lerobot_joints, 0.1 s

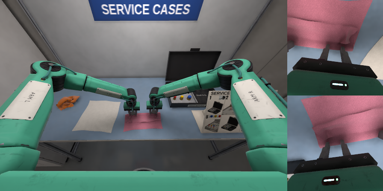R joints 94 18 -127 93 -88 55 -107, 568 -76 21, 0 -1 -100, -2 100 -1, 36. L joints 93 20 -125 96 -91 56 -103, 556 84 22, 0 0 -100, -2 100 0, 36. Torso joints 720. Base. Head 0 46. Camera 138 0 662, 69 0 -72, 0 -100 0
{"right_j1.pos": 94.2, "right_j2.pos": 17.9, "right_j3.pos": -126.6, "right_j4.pos": 93.1, "right_j5.pos": -88.0, "right_j6.pos": 54.9, "right_j7.pos": -107.4, "right_grip.pos": 33, "left_j1.pos": 93.3, "left_j2.pos": 20.4, "left_j3.pos": -125.1, "left_j4.pos": 96.1, "left_j5.pos": -91.0, "left_j6.pos": 55.8, "left_j7.pos": -103.4, "left_grip.pos": 33, "t1.pos": 719.5, "forward.pos": 0.0, "left.pos": 0.0, "turn_left.pos": 0.0, "pan.pos": 0.1, "tilt.pos": 45.8}

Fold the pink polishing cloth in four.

{"right_j1.pos": 94.0, "right_j2.pos": 17.8, "right_j3.pos": -126.7, "right_j4.pos": 93.0, "right_j5.pos": -88.1, "right_j6.pos": 54.8, "right_j7.pos": -107.4, "right_grip.pos": 33, "left_j1.pos": 93.2, "left_j2.pos": 20.4, "left_j3.pos": -125.1, "left_j4.pos": 96.0, "left_j5.pos": -91.1, "left_j6.pos": 55.8, "left_j7.pos": -103.4, "left_grip.pos": 33, "t1.pos": 719.5, "forward.pos": -0.1, "left.pos": 0.0, "turn_left.pos": 0.0, "pan.pos": 0.1, "tilt.pos": 45.8}
